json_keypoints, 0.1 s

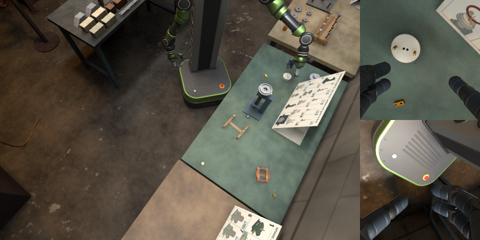R 100 -253 645, -4 54 -84, -72 57 40, 29, tips 0 -24 145, 12 23 147, -12 23 146. L 480 423 844, 1 -1 -100, 98 -20 1, 73, tips 0 46 146, 12 -45 147, -12 -45 147. Base. Camera 1198 -442 2042, -40 6 -92, 18 98 -2
{"right": {"points": [105.0, -317.3, 745.9, 117.8, -266.9, 635.0, 82.2, -238.9, 654.5], "thumb": [0.0, -23.8, 144.8], "index": [11.5, 22.7, 146.5], "middle": [-11.5, 22.5, 146.3]}, "left": {"points": [479.7, 424.0, 964.1, 526.2, 413.7, 844.4, 434.7, 432.5, 843.8], "thumb": [0.0, 45.7, 145.6], "index": [11.5, -44.9, 146.7], "middle": [-11.5, -44.8, 146.7]}, "base": [0.0, 0.0, 0.000]}

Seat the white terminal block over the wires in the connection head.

{"right": {"points": [105.0, -317.3, 745.9, 117.6, -266.9, 635.0, 82.3, -239.1, 654.4], "index": [11.5, 22.8, 146.5], "middle": [-11.5, 22.6, 146.2]}, "left": {"points": [456.8, 445.9, 935.3, 503.9, 439.8, 815.6, 410.9, 452.3, 815.1], "thumb": [0.0, 46.0, 145.6], "index": [11.5, -45.6, 146.7], "middle": [-11.5, -45.2, 146.7]}, "base": [-0.1, 0.1, 0.000]}
